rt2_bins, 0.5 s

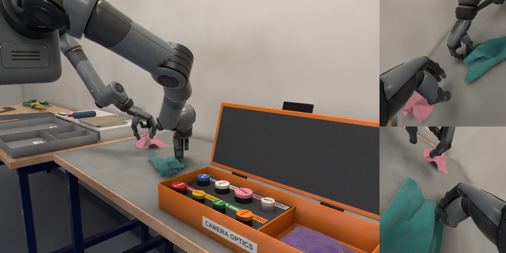R 610 0 17, 3 2 -100, 63 78 3, 14, tips 17 30 124, 25 61 125, 6 60 125, -13 40 67. L 552 152 88, 5 -3 -100, -89 45 -6, 37, tips 17 -20 123, 26 -73 124, 6 -74 125, -13 -40 67. Camera -159 -885 397, 67 71 -21, 73 -68 0

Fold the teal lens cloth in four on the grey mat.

0 124 125 128 128 128 129 255 128 133 128 127 120 128 128 121 127 128 128 128 128 128 128 128 128 128 157 128 128 128 128 128 128 128 128 128 128 128 128
